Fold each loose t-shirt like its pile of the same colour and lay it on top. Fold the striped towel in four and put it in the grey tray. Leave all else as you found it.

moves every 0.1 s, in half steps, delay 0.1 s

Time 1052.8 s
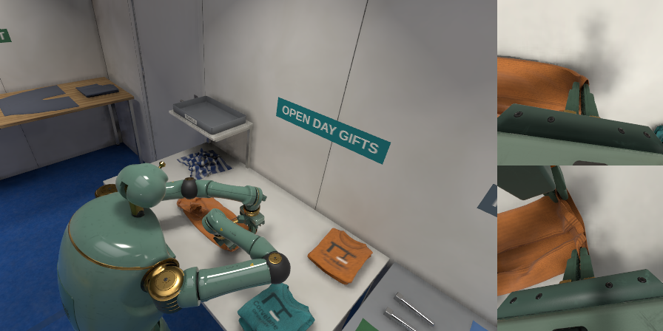C534 R496740449532591527563501422004e530684383 L516742469507600505564500423006e447700491

R487484512 L489486511
L495492505500500500500
hold
L498500500
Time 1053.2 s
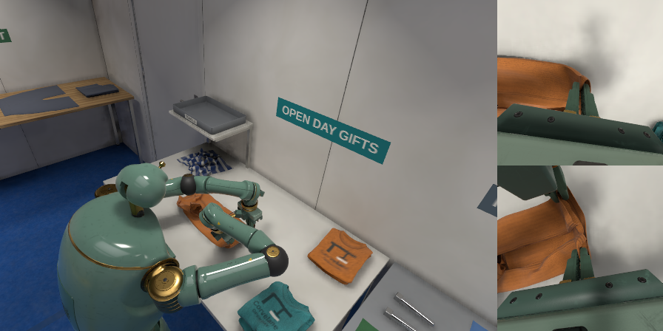C534 R494737451532591527562501422004e529682386 L514738471507600505564500423006e445698495

hold
R498498500 L498498500
R493490507 L493490507
R484482516 L486482514
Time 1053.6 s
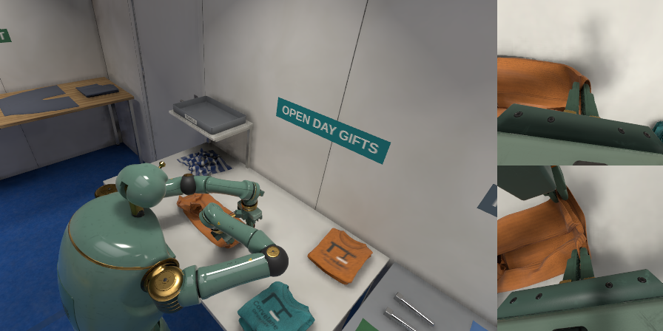C534 R494737451532591527562501422004e529682386 L514738472507600505564500423006e445698495

R475474525 L477474523
R467468530500498500500 L469468530500498500500
R462466535 L464466535
R459468541500496500500 L460470539
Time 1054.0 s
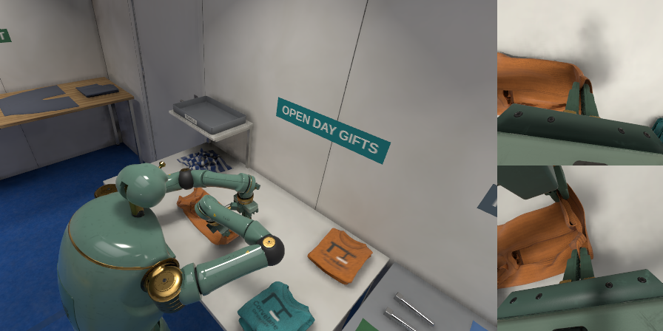C534 R488731457532591527563501422004e526679393 L509732477507600505564500423006e442695501

R455474542 L461476541
R455482542 L459482541
R453486544 L455486542502498500500
R451490544 L453488542
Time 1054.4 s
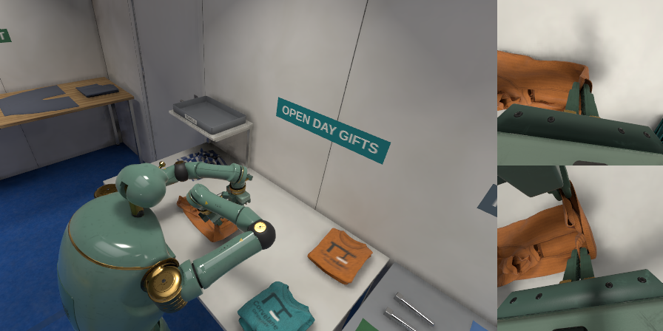C534 R479726466532591527564500423004e519674405 L500728486507600505565500424006e435692511

R451492544 L453492542
R451494544 L453496544
R451496544 L453498544
R451500544 L453500542
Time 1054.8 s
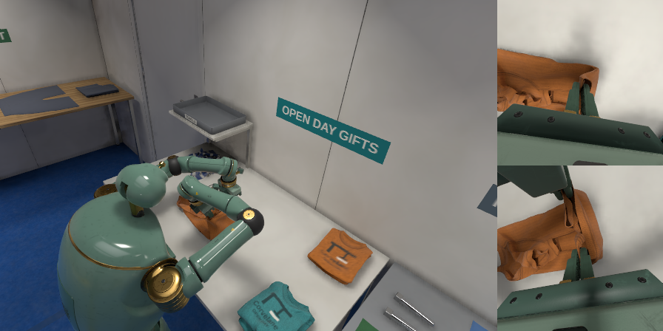C534 R469725476532591527564500423004e511673416 L490726495507600506565500424006e425691520

R455504542 L455502540
R458506537 L460506535
R467506530 L469506528
R476504521 L476506521e477514513
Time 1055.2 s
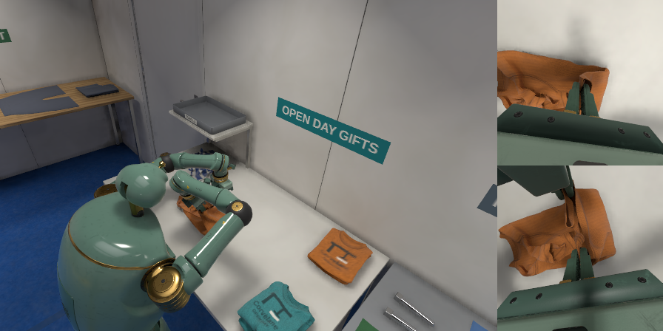C534 R459726485532591527564500423004e501673426 L481727504507600506565500424006e415692527

R487502512 L487502512
hold
hold
hold
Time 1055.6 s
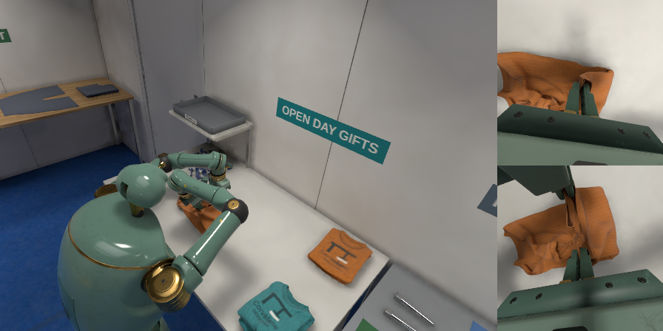C534 R457726487532591527564501423004e498674429 L479728506507600506565500424006e412694529

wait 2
B500503500
B500513500
B500527500
R494500503 B500539500
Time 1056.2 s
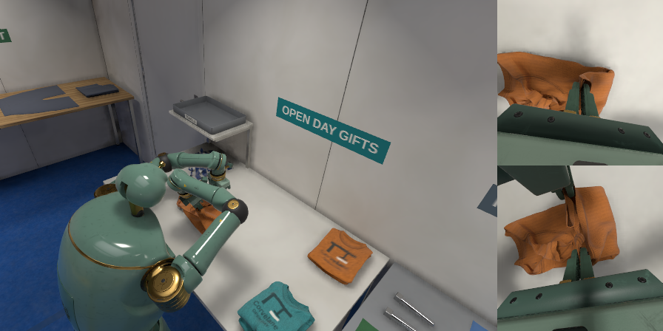C534 R456726488532591528564501423004e496674430 L478728507506600506565500424006e410694530

L494500503 B500546500
B500548500
B500544500
B500535500
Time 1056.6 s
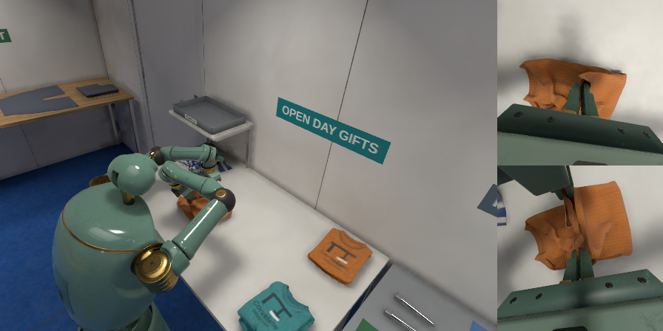C534 R444726503532591527564501423004e484674444 L466728522507600506565500424006e398694544

B500522500
hold
hold
hold
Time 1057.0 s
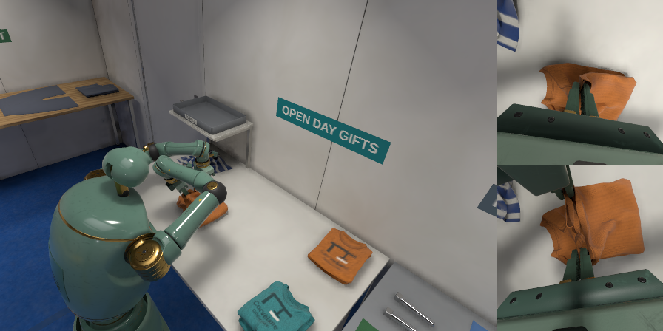C534 R437726511532591527564500423004e478674452 L459728530507600505565500424006e392694552

hold
hold
hold
R494502503 L494502503
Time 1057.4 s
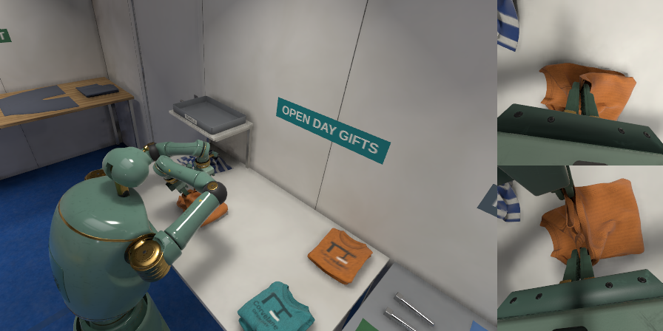C534 R437726511532591527564501423004e478674452 L459728529507600506565500424006e392694552

R489508509 L489506509
R484514516502500502500 L484512516
R480516519 L480516519
R478520521504498501500 L478522519
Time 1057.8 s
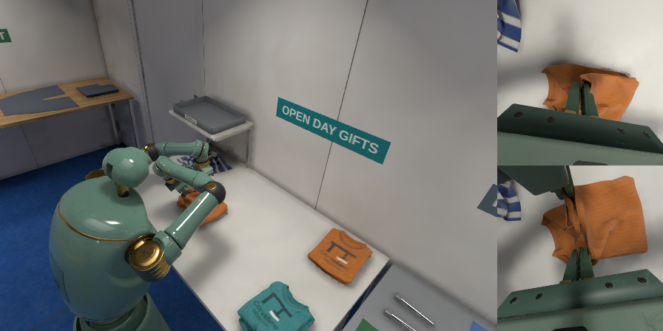C534 R435728513532591528564501423004e476675454 L457729531507600506565500424006e389695553

R476524521 L476524521
R478526519 L478526519
R480528517 L480526519
R482528516 L482528516
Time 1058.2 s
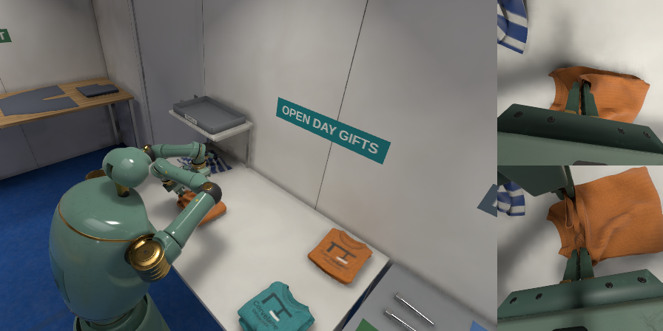C534 R431733517531591529565503424004e472679457 L453735536507600505565500424006e384700555

R484526514 L486528514
R487522510 L489522511
R493516507 L491516507
R496508502 L494508503
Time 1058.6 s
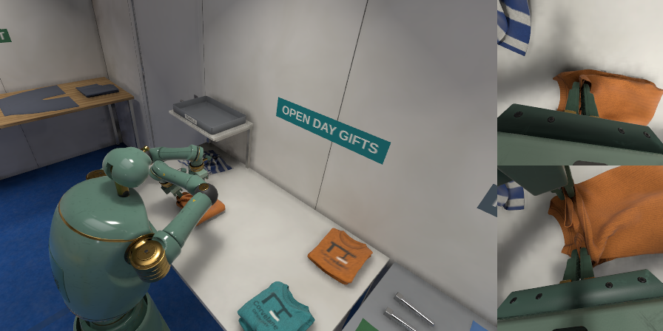C534 R428739520531590530565503424004e468683460 L450741539507600505565500424006e380705556

R498502500 L498502500
hold
hold
R498498498500500500515 L500498498500500500510
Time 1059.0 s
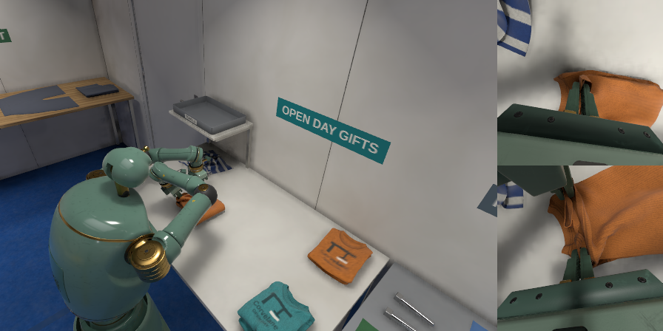C534 R427740521531590530565503424004e468684460 L449742539507600506565500424006e379706556

R498498498500500500512
hold
hold
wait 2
R497500504502500504514 L495500505500502500514
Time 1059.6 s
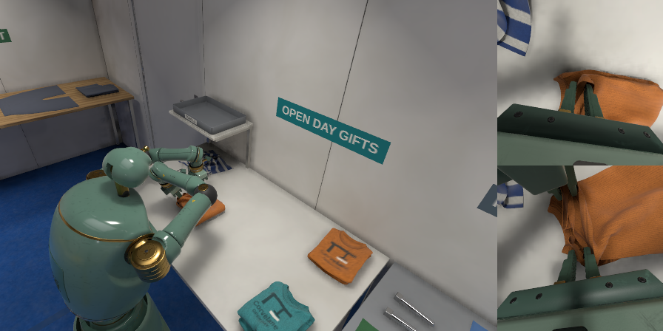C534 R427740521531590530565503424016e468684460 L449742539507600505565500424016e379706556

R490504513507500507500 L488502514
R482506520511500511500 L482506520504500503500
R477506525516500512500e500514502 L477506525509500507500
R475504529518500514500e498512502 L473504529513500510500
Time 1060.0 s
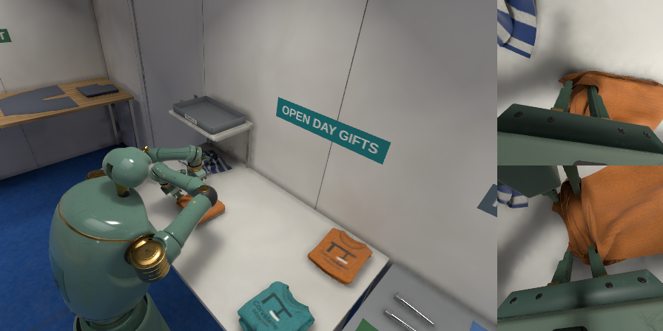C534 R425741524526590534564510424030e468686460 L447743542506600506564501423030e377706557

R472504532518500516500 L472504532518500514500
R470502534518500516500 L470500534520500516500
R470498534520500514500e494512503 L470498534520500514500
R475496525516500512500e494500503 L477496527515500508500
